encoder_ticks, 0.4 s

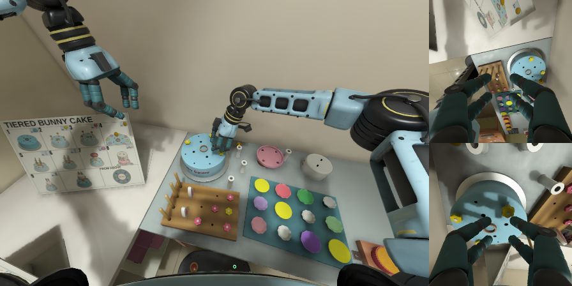R joints 100 25 -107 85 -65 62 46, 506 -15 142, -4 35 -93, -100 -10 1, 29, tips 18 -22 131, 19 23 131, -19 22 131, -19 -22 131. L joints 145 47 -126 92 -45 96 10, 443 232 362, -8 -16 -98, 89 -46 0, 29, tips 19 23 131, 19 -22 131, -19 -22 131, -19 23 131. Torso joints 682. Base. Camera 132 0 580, 66 -1 -75, -1 -100 0
3186,2336,827,3013,1312,2758,2574,29,18,-22,131,19,23,131,-19,22,131,-19,-22,131,3695,2585,614,3095,1531,3136,2156,29,19,23,131,19,-22,131,-19,-22,131,-19,23,131,682,0,0,2048

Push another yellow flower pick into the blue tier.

3159,2320,822,2979,1305,2745,2554,28,18,-22,131,19,22,131,-19,22,131,-19,-23,131,3694,2585,614,3095,1531,3136,2156,29,19,23,131,19,-23,132,-19,-23,132,-19,23,131,682,0,0,2048
